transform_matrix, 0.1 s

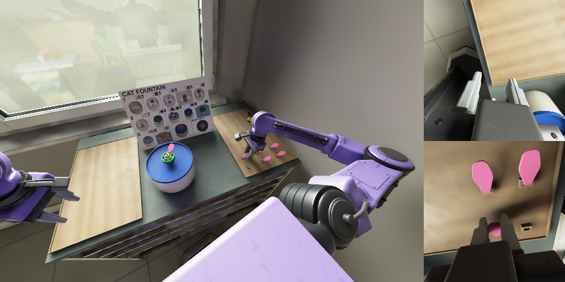R 356 -412 31, 2 9 -100, -98 20 0, 23. L 420 240 197, 0 0 -100, 83 -55 0, 44. Base. Head -32 50. Camera 115 -41 613, 54 -34 -77, -54 -84 0
right matrix: -0.198 -0.980 0.016 0.356 -0.976 0.198 0.088 -0.412 -0.090 0.002 -0.996 0.031; gripper: 0.023
left matrix: 0.554 0.833 0.001 0.420 0.833 -0.554 0.001 0.240 0.002 0.001 -1.000 0.197; gripper: 0.044
base: 0.000 0.000 0.000
head: -0.567 0.874

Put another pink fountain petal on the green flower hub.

right matrix: -0.163 -0.986 0.016 0.357 -0.983 0.164 0.086 -0.411 -0.088 -0.002 -0.996 0.045; gripper: 0.000
head: -0.566 0.874
